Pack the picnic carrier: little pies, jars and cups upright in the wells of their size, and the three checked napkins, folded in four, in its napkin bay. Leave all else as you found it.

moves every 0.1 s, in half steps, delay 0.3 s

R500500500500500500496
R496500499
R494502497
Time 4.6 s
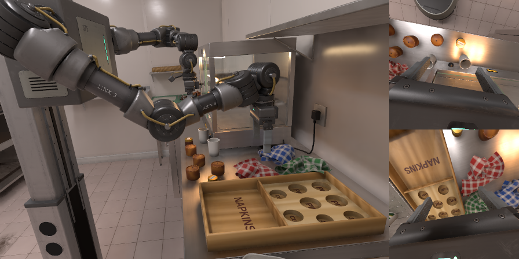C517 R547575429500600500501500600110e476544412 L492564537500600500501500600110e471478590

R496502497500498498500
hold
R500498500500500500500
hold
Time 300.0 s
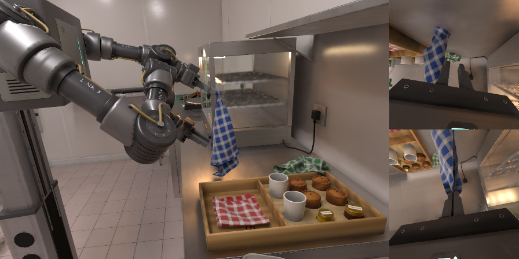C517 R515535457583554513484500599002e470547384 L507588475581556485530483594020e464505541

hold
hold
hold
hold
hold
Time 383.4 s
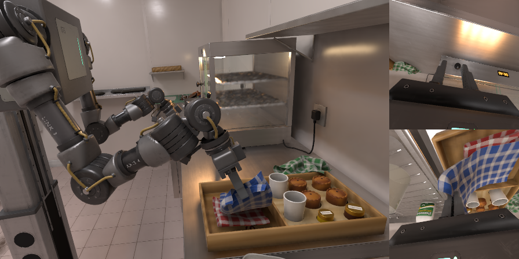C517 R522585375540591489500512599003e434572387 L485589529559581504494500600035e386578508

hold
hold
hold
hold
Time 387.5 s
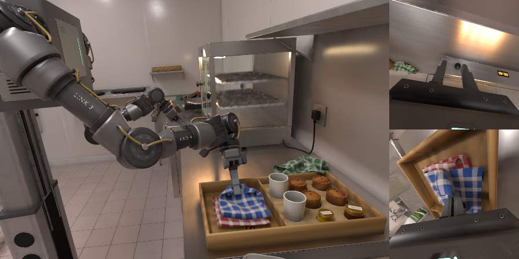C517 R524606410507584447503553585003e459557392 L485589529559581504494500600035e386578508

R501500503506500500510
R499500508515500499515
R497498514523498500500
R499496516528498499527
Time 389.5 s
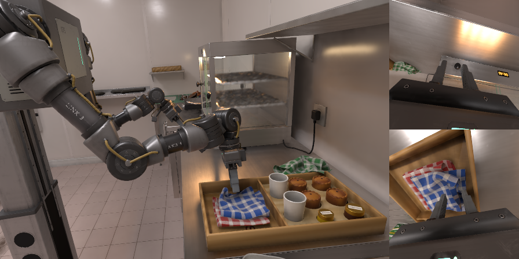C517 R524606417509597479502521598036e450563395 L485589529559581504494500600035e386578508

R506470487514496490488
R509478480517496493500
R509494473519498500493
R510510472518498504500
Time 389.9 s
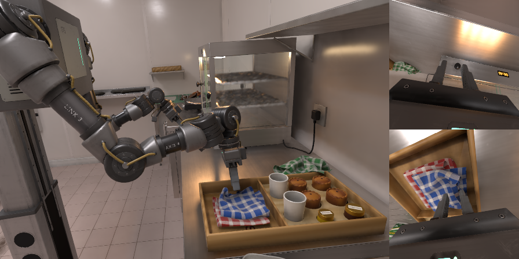C517 R524603416511598484500516599026e449565395 L485589529559581504494500600035e386578508

R508522477513498505500
R505528487508498503500
R503528497
R500524506
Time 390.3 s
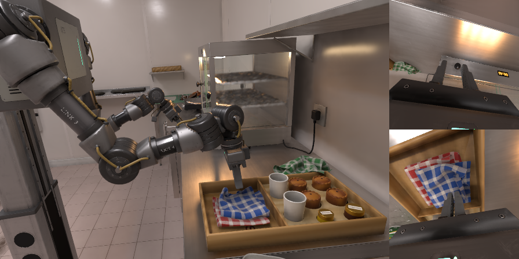C517 R526601411513599497499503600004e446566398 L485589529559581504494500600035e386578508

R499516515
R498510518
R499504523
R499502523
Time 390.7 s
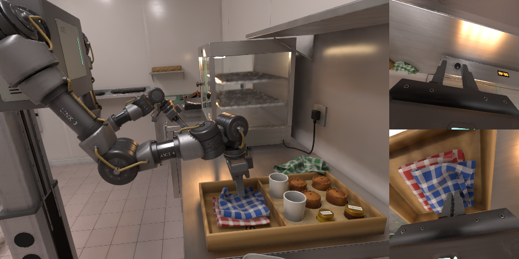C517 R527607410512599500498500600004e446566397 L485589529559581504494500600035e386578508

R499502523
R497506520
R498506518
R499508516
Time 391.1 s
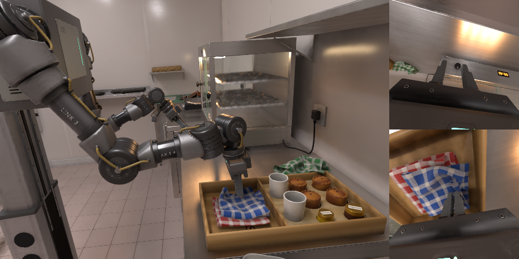C517 R527608413512599500498500600004e446566398 L485589529559581504494500600035e386578508

R501510517
R499512516
R500512513
R499510508
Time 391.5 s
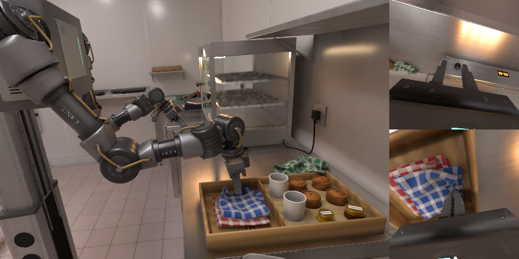C517 R526609417512599500498500600004e446566399 L485589529559581504494500600035e386578508

R500506506
hold
R499502502
hold
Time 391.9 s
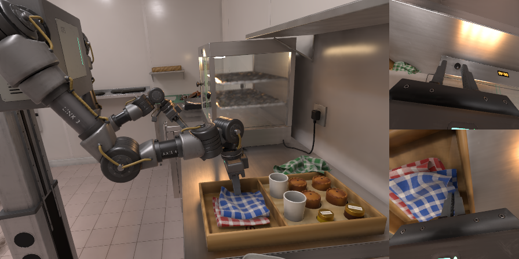C517 R526612421512599500498500600004e446566399 L485589529559581504494500600035e386578508

hold
hold
R500486500501500496505
R500472500501498492511
R502454501500496487500
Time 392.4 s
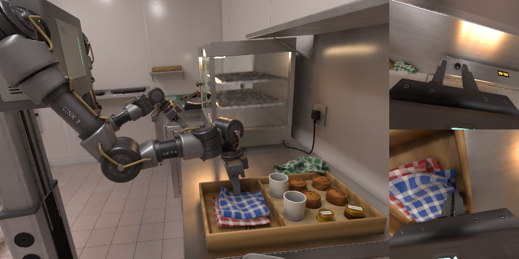C517 R526612421512599500498500600004e446566399 L485589529559581504494500600035e386578508

R502442505499496483515
R504436512500496481500
R509436522501496477513
R517438537502498475500
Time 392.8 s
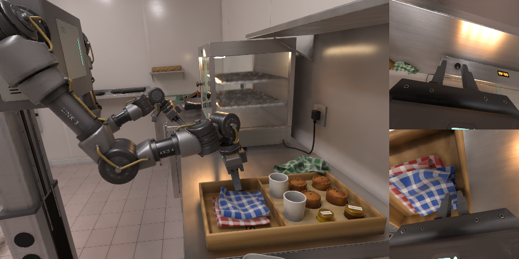C517 R527606421519598501496500600022e444567399 L485589529559581504494500600035e386578508

R520444547502500475506
R519454542501500477500
R514466532501500484500
R507482517501500492500
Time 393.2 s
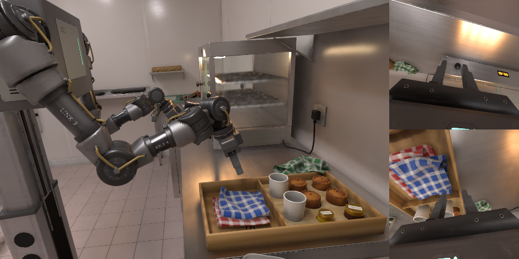C517 R528594426533595502494500600038e443568398 L485589529559581504494500600035e386578508

hold
hold
R500500500
hold
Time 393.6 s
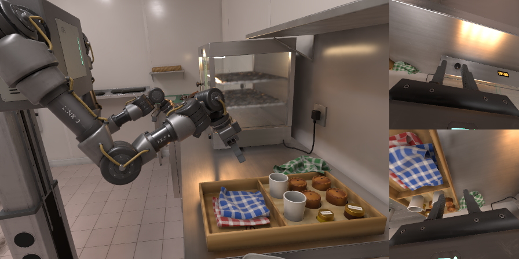C517 R531587432544590502495500600044e445567396 L485589529559581504494500600035e386578508

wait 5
B504500500
B515500500
B528500500
B536500501
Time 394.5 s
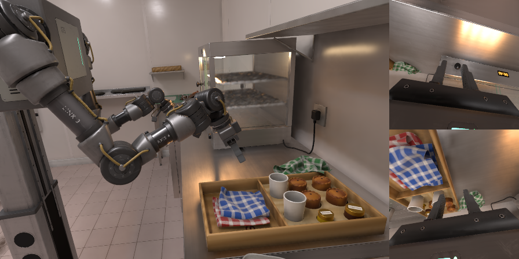C517 R531587433544590502495500600044e445566396 L485589529559581504494500600035e386578508

B532500502
B518500502
hold
hold
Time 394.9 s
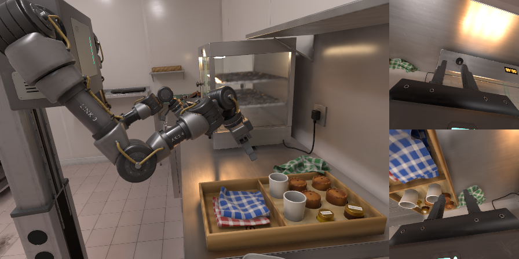C517 R544587434544590502495500600044e455567398 L498589531559581504494500600035e396578510

hold
hold
hold
hold
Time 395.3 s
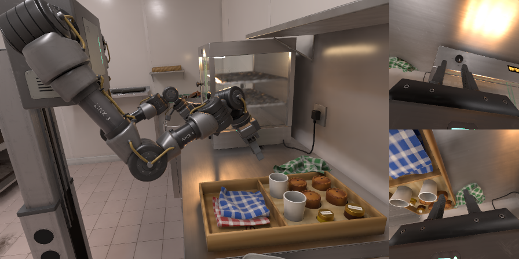C517 R546586436544590502494500600044e460567399 L499589532559581504494500600035e400578510

hold
hold
hold
hold
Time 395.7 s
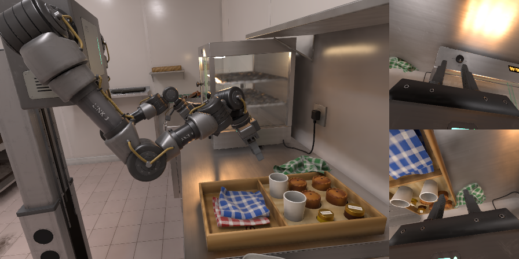C517 R547587435543590502495500600044e460567399 L501589532558581504494500600035e401578510

R509504505496494499500
R514504509492486497500
R514500513487478496500
R513498517483474494500
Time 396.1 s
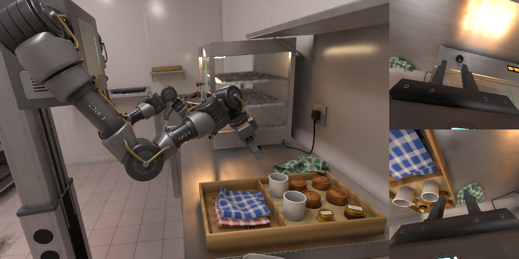C517 R546586435544590502494500600044e460566399 L500589531559581504494500600035e401578510

R515498518481470494500
R519500519483470494500
R521502520483470494500
R521502520483470494500
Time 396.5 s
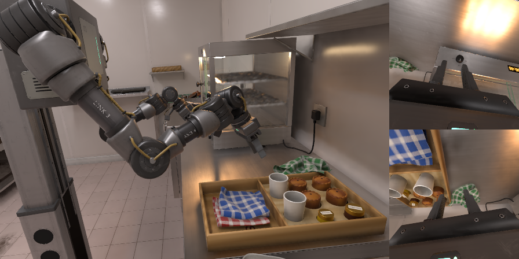C517 R549587438547588500478511597044e463565397 L500589531559581504494500600035e401578510

R519500519481470494500
R516500520481470494500
R516498520483470494500
R519500519483470494500
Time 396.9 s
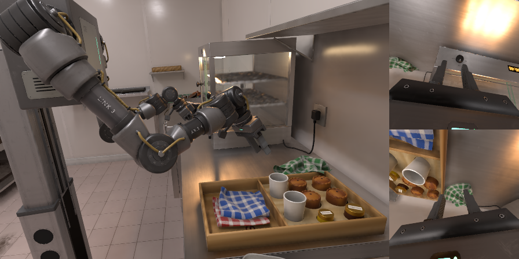C517 R553587442550587500461523589044e468561396 L500589531558581504494500600035e401578510

R519502519481468494500
R519502519481470494500
R518504517483470494500
R518506515483470494500
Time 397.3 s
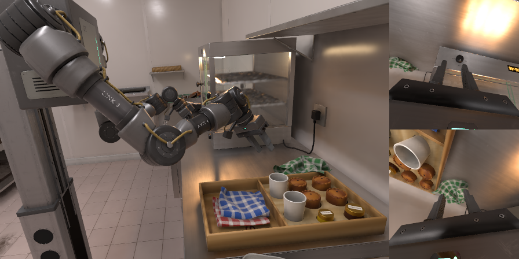C517 R557587446554584499443538573044e474557394 L500589531559581504494500600035e401578510

R518510515481470494500
R518514515481470494500
R521518513480470495500
R522522510479472495500
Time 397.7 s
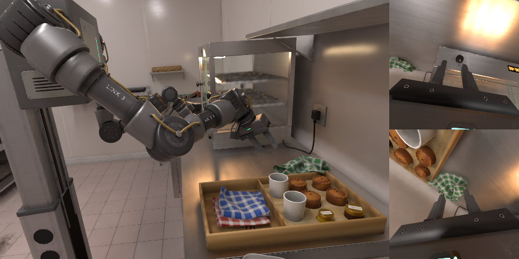C517 R560588449558582500432548556044e479552393 L500589531559581504494500600035e401578510

R521526507479472495500
R520530505479472495500
R520530505479472495500
R520530503480472495500
